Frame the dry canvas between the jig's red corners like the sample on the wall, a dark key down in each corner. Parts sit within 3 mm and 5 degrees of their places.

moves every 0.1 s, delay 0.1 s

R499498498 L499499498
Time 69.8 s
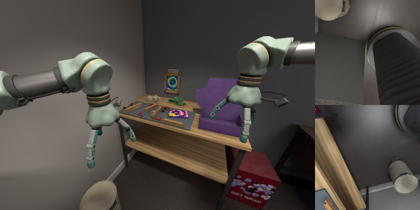C524 R570558334500600500404500473142t500418647i571541647m429541647e608500275 L456568321500600500596500527142t500582647i571459647m429459647e399523282 E484524

R500498495
R502499489
R505499479
R509498468
R509498464
R508498468
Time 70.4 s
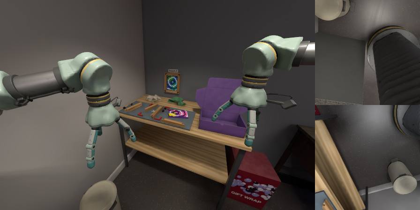C524 R571558329500600500404500473142t500418647i571541647m429541647e611501270 L456569321500600500596500527142t500582647i571459647m429459647e399523282 E484524

R505499479
L499499500
hold
hold
hold
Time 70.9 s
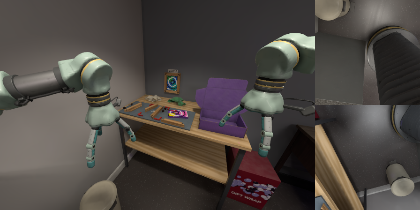C524 R573558321500600500404500473142t500418647i571541647m429541647e615503264 L456568322500600500596500527142t500582647i571459647m429459647e399523283 E484524

hold
hold
R499498498
R499497497
R499496497
hold
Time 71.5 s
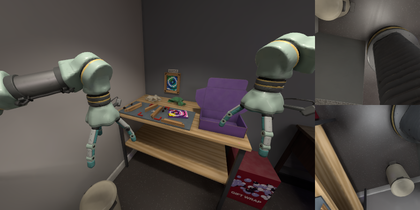C524 R573558321500600500404500473142t500418647i571541647m429541647e615503264 L456568322500600500596500527142t500582647i571459647m429459647e399523282 E484524

hold
hold
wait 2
B503500498
B506500496
B508499495
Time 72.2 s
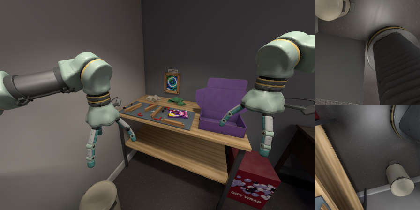C524 R573558321500600500404500473142t500418647i571541647m429541647e615503264 L456568322500600500596500527142t500582647i571459647m429459647e399523283 E484524

B509499495
B510499494
B510499494
B509499495
B506499496
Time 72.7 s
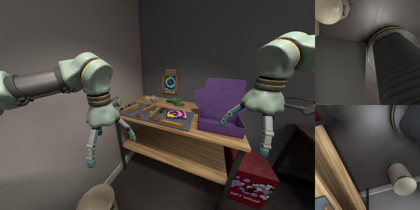C524 R573558321500600500404500473142t500418647i571541647m429541647e615503263 L456569321500600500596500527142t500582647i571459647m429459647e399523282 E484524

B504500497
hold
hold
hold
hold
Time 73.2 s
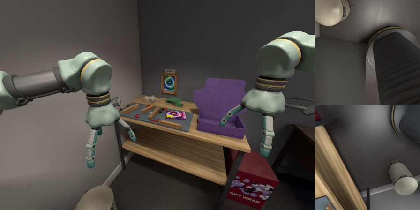C524 R573558320500600500404500473142t500418647i571541647m429541647e615503264 L456568321500600500596500527142t500582647i571459647m429459647e399523282 E484524

hold
hold
hold
hold
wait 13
B505495500
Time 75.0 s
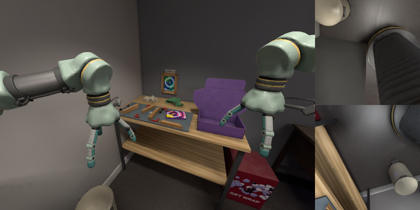C524 R573558321500600500404500473142t500418647i571541647m429541647e615503264 L456568322500600500596500527142t500582647i571459647m429459647e399523282 E484524

B514486500
B525474500
B535464500
B542457500
B545454500
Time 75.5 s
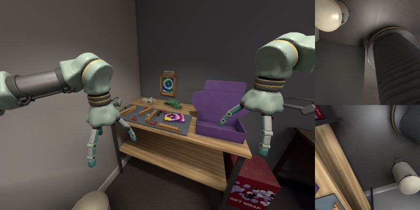C524 R574558322501600500404501473142t500418647i571541647m429541647e614503263 L456569323500600500596500527142t500582647i571459647m429459647e399523282 E484524

B543455500
B539460500
B532467500
B522477500
B511489500
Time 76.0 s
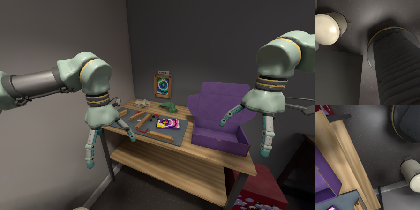C524 R573558320500600500404500473142t500418647i571541647m429541647e613502261 L455568321500600499596500527142t500582647i571459647m429459647e397523279 E484524

B506498497
B508502491
B516502484
B525503477
B533503470
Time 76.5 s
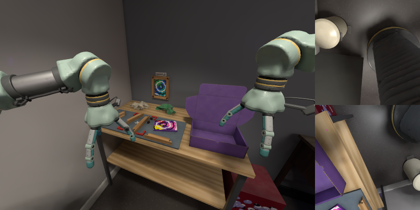C524 R573557321500600501404501473142t500418647i571541647m429541647e615503266 L455568322500600500596500527142t500582647i571459647m429459647e398523283 E484524

B540503463
B546503458
B551504453
B555504449
B558504446
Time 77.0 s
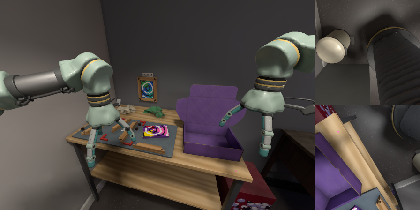C524 R573558321500600500404500473142t500418647i571541647m429541647e615503264 L456568322500600500596500527142t500582647i571459647m429459647e399523279 E484524

B560504444
B562504443
B562504442
B561504443
B558504445
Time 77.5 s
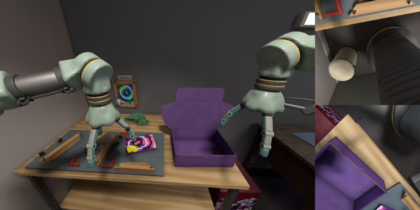C524 R574558321500600500404500473142t500418647i571541647m429541647e616503264 L456569322500600499596500527142t500582647i571459647m429459647e399523282 E484524

B555503449
B551503453
B546503457
B540504463
B533503469
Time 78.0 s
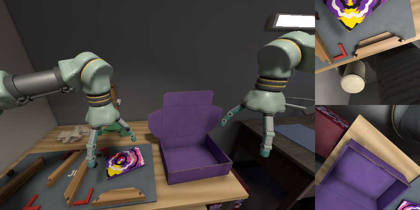C524 R574558320500600500404500473142t500418647i571541647m429541647e616503263 L456569321500600499596500527142t500582647i571459647m429459647e399523279 E484524

B526503476
B518502483
B510501491
hold
hold
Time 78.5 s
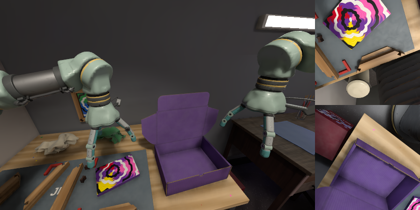C524 R574558320500600500404500473142t500418647i571541647m429541647e616503262 L456568321500600499596500527142t500582647i571459647m429459647e399523281 E484524

hold
hold
hold
hold
hold
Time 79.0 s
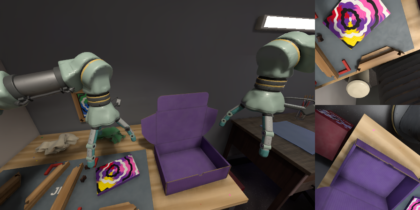C524 R573558321500600500404500473142t500418647i571541647m429541647e615503264 L456568322500600500596500527142t500582647i571459647m429459647e399523283 E484524

hold
hold
E508505
L499499499 E531518
E565538
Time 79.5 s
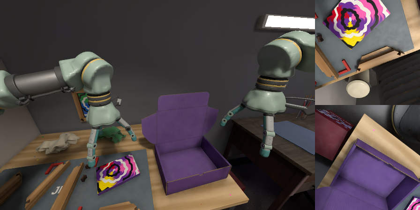C525 R574558320500600500403500474142t500418647i571541647m429541647e616502263 L457568322500600500597500526142t500582647i571459647m429459647e399523284 E484524

E600558
E624573
E632577
E620570
E591553
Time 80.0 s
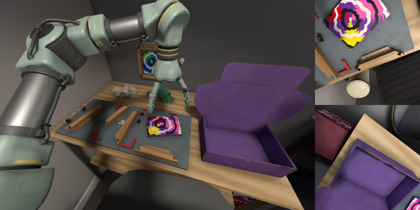C542 R613550271500600500403500526142t500418647i571541647m429541647e620494201 L512560332500600500597500475142t500582647i571459647m429459647e443515327 E514542

hold
hold
hold
hold
hold
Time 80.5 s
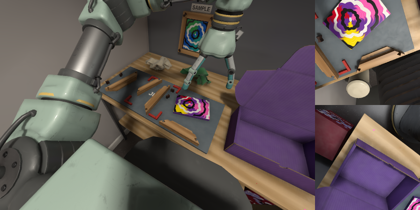C550 R620546243500600500413500549142t500418647i571541647m429541647e610491173 L537557327500600500588500452142t500582647i571459647m429459647e470511339 E529550

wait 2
L494504503t500493500i494503500m506503500
L488509507t500488500i489506500m511506500
L478520515500501500500t500489500i490506500m510506500
L469529521500502500500t500491500i491506500m509506500
L462536526500503500500t500494500i491506500m509506500
L459539527t500495500i490506500m510506500
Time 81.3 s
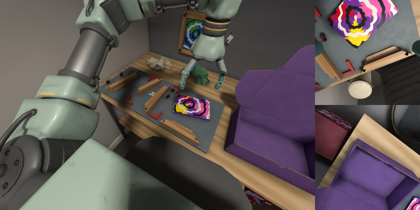C550 R620546243500600500413500549142t500418647i571541647m429541647e610491174 L532563331500600500587500451122t500569647i560466647m440466647e463515342 E529550

L458540528500503500500t500495500i490505500m510505500
L459540528t500493500i490505500m510505500
L459540528500503500500t500492500i490505500m510505500
L459540528t500492500i490506500m510506500
L458541528500503500500t500492500i490506500m510506500
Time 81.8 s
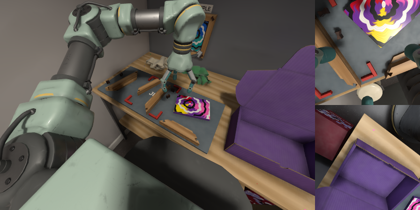C550 R620546243500600500413500549142t500418647i571541647m429541647e610491173 L516580343500600500585500448093t500559647i545474647m455474647e446526346 E529550

L459540529t500492500i490506500m510506500
L460540528500503500500t500491500i496503500m504503500
L463539525t500490500i496502500m504502500
L473533518t500488500
L485526509501501500500t500494499i490506498m510506498
